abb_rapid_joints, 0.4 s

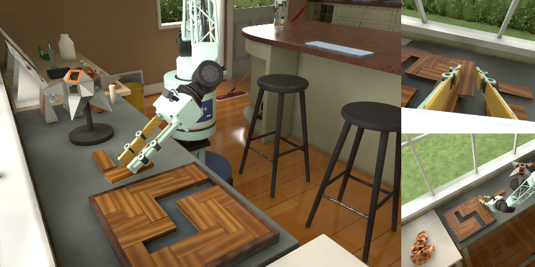R joints 27 46 103 81 -45 142, 758 -631 101, 10 -83 -55, -99 -12 0, 43. Torso joints 17. Base. Camera 1561 -887 581, -77 47 -44, 53 85 -2
MoveAbsJ [26.8,45.6,103.2,80.8,-44.5,142.3], vmax, fine, tool0;
g_MoveTo 43.2;
Set_torso [17.2];
Set_base [0.0,0.0,0.0];

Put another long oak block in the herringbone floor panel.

MoveAbsJ [20.0,48.5,96.2,93.4,-50.1,136.2], vmax, fine, tool0;
g_MoveTo 34.2;
Set_base [0.1,0.0,0.0];
